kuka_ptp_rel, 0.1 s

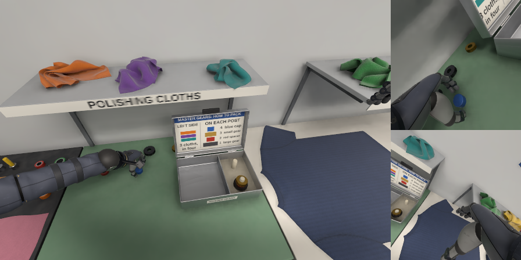R joints 30 89 6 113 89 -89 23, 428 -435 448, 0 0 -100, 100 0 0, 96, tips 15 -12 123, 21 106 124, 4 106 125, -13 107 122, -28 104 102. L joints 56 51 -85 90 39 -40 49, 580 257 23, 0 0 -100, -98 19 0, 50, tips 15 -14 124, 24 -79 125, 6 -79 125, -10 -40 66, -22 -39 60. Torso joints 761. Head 0 43. Camera 133 0 678, 73 0 -68, 0 -100 0

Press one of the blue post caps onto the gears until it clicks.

R: PTP_REL {A1 0.02, A2 -0.06, A3 0.04, A4 0.02, A5 -0.03, A6 -0.07, A7 0.01}
L: PTP_REL {A1 -0.12, A2 -0.06, A3 0.00, A4 -0.15, A5 -0.10, A6 0.13, A7 0.02}
L: GRIP(50.1)
